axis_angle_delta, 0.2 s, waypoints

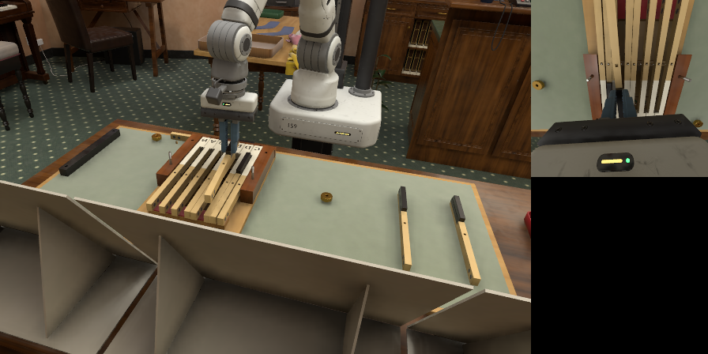R 533 -121 120, 4 0 -100, 10 -100 0, 10. Base. Camera 1230 125 529, -81 -19 -55, -25 97 4

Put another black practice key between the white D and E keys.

position: -0.3 -0.4 -2.3; rotation: 0.00 0.00 -1.00 5.0; gripper: 0.0
base: 0.1 0.0 0.0
